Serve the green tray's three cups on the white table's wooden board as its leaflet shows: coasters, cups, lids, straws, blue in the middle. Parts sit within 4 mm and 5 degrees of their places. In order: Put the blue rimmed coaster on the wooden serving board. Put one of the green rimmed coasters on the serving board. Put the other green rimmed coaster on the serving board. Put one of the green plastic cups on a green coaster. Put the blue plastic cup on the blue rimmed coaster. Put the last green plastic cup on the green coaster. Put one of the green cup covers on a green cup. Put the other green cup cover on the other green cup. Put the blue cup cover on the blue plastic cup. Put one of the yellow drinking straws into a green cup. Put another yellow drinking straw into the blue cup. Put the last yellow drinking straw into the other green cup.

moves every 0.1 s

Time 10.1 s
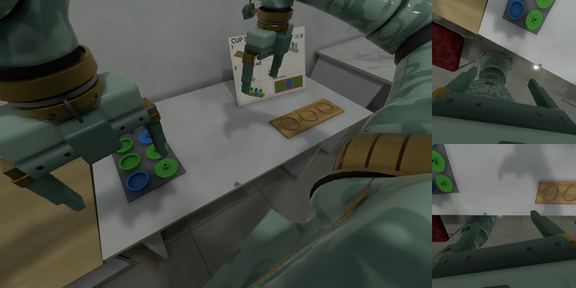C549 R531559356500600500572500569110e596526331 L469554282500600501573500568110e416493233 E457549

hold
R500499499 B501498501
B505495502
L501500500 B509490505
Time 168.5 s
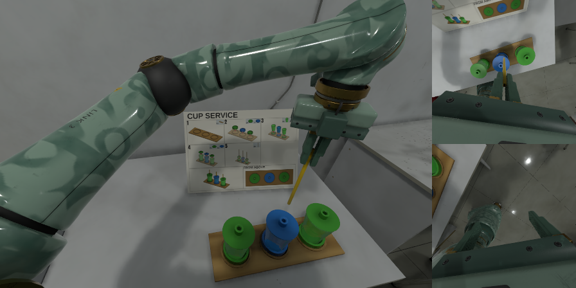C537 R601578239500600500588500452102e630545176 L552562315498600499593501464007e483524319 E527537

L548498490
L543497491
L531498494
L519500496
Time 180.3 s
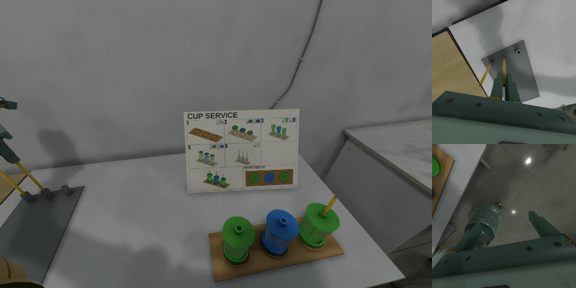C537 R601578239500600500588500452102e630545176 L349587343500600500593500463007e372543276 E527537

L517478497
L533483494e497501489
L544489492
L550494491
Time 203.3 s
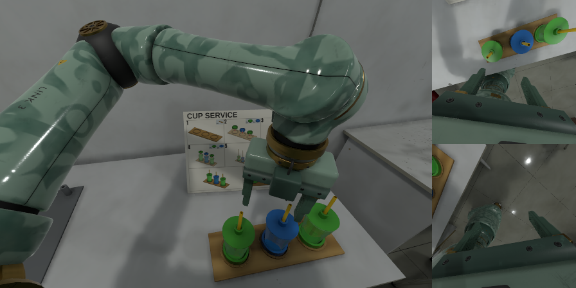C537 R601578239500600500588500452102e630545176 L528569293499600500594501465079e463512323 E527537

L513489490e514492493
L506494495
hold
hold
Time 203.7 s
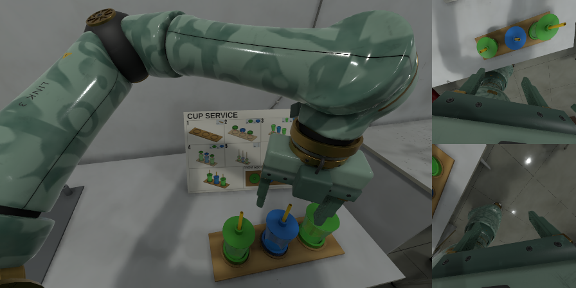C537 R601578239500600500588500452102e630545176 L532566290499600500594501465080e467510321 E527537

hold
hold
hold
hold
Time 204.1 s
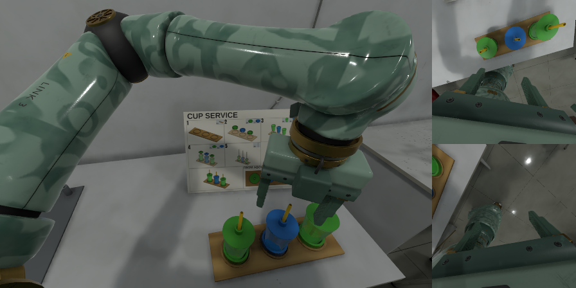C537 R601578239500600500588500452102e630545176 L532566290500600500594500465080e467510321 E527537

hold
hold
hold
hold
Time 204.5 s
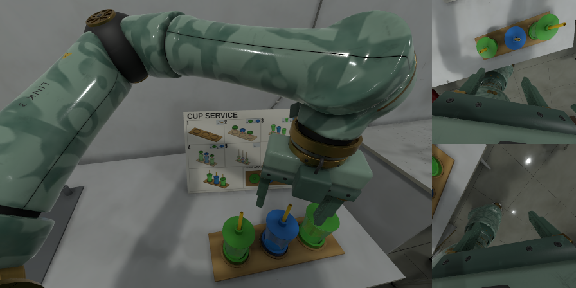C537 R601578239500600500588500452102e630545176 L532566290500600500594500465080e467510321 E527537

done
